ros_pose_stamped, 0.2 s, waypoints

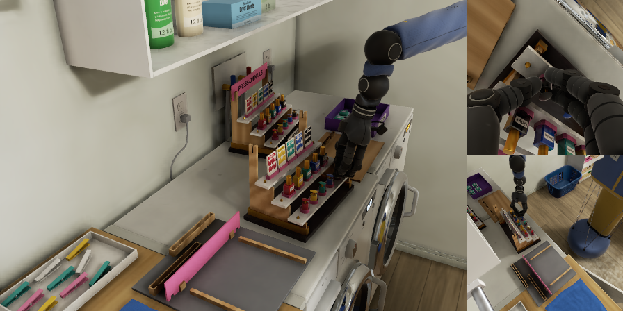R 780 -288 85, 23 7 -97, -58 81 -8, 6, tips 0 -16 176, 15 9 177, -15 17 179. Camera 431 815 720, 48 -75 -46, -85 -53 -4
pose: {position: {x: 0.7797, y: -0.2882, z: 0.0852}, orientation: {x: -0.308, y: 0.944, z: -0.004, w: 0.122}}
gripper: {position: 0.0058}
thumb: {thumb_x: 0.0000, thumb_y: -0.0157, thumb_z: 0.1765}
index: {index_x: 0.0152, index_y: 0.0086, index_z: 0.1773}
middle: {middle_x: -0.0152, middle_y: 0.0166, middle_z: 0.1790}

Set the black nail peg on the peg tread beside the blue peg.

pose: {position: {x: 0.7795, y: -0.2880, z: 0.0854}, orientation: {x: -0.299, y: 0.946, z: -0.005, w: 0.122}}
gripper: {position: 0.0033}
thumb: {thumb_x: 0.0000, thumb_y: -0.0148, thumb_z: 0.1765}
index: {index_x: 0.0152, index_y: 0.0087, index_z: 0.1772}
middle: {middle_x: -0.0152, middle_y: 0.0156, middle_z: 0.1790}
